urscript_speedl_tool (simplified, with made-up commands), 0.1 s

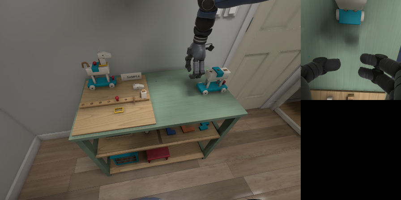R 228 437 613, 0 100 -2, 17 -2 -98, 35, tips 0 -31 159, 15 27 160, -15 26 160. Camera 589, 0 73 68, 100 0 0

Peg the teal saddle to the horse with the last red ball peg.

speedl(in_tool([-0.231, 0.009, 0.039, 0.00, 0.00, 0.00]), a=5)
rq_move(198)
set_thumb([0.000, 0.060, -0.039])
set_index([0.000, -0.020, -0.010])
set_middle([0.000, -0.011, -0.006])
